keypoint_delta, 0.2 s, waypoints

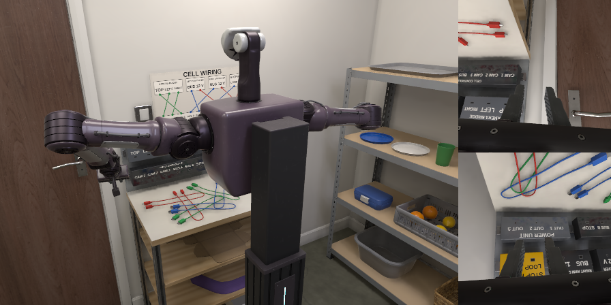R 167 583 1552, -50 64 58, -76 -1 -65, 28. L -473 577 1194, -23 64 73, -96 -1 -29, 29. Base. Camera 792, -1 36 93, 100 2 0

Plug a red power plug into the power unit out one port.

R494498498499500500500500500 L494503498501501500501500500 B500499500
